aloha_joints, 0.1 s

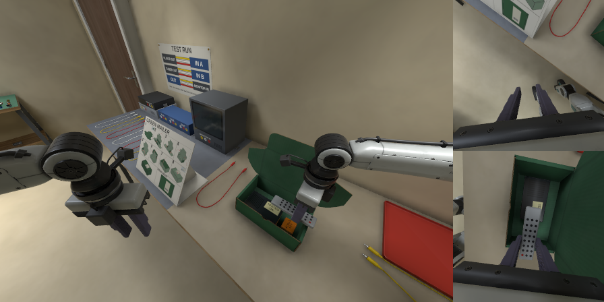R joints 91 68 -100 125 83 -84 18, 364 -291 116, 1 -4 -100, 64 -76 4, 37. L joints 93 49 -93 122 91 -89 65, 376 184 162, 0 0 -100, -13 -99 0, 40. Torso joints 394. Base. Camera 155 -16 575, 77 -14 -62, -18 -98 0
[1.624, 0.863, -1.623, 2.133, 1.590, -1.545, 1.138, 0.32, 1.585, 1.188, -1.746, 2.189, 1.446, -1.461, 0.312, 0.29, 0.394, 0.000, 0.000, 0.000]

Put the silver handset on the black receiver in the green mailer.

[1.626, 0.864, -1.620, 2.132, 1.595, -1.547, 1.136, 0.32, 1.588, 1.027, -1.742, 2.054, 1.468, -1.447, 0.336, 0.01, 0.392, 0.000, 0.000, 0.000]
